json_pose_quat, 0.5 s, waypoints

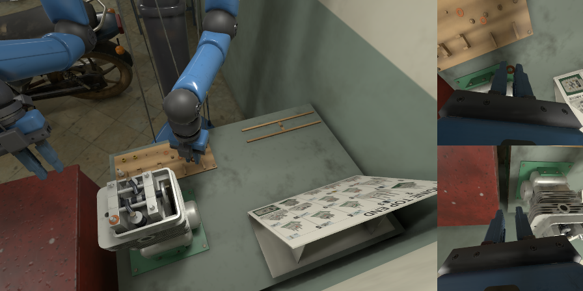R 528 -258 275, 39 16 -91, -39 92 0, 23. L 466 51 139, -1 2 -100, 37 93 1, 16. Base. Camera 803 72 714, -54 9 -84, 15 99 1
{"right": {"position": [0.528, -0.258, 0.275], "rotation": [0.210, -0.192, 0.958, 0.043], "gripper": 0.023}, "left": {"position": [0.466, 0.051, 0.139], "rotation": [0.008, -0.190, -0.982, -0.008], "gripper": 0.016}, "base": [0.000, 0.000, 0.000]}

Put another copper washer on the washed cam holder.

{"right": {"position": [0.527, -0.257, 0.275]}, "left": {"position": [0.575, 0.033, 0.292], "rotation": [-0.024, -0.186, -0.982, 0.018], "gripper": 0.000}}
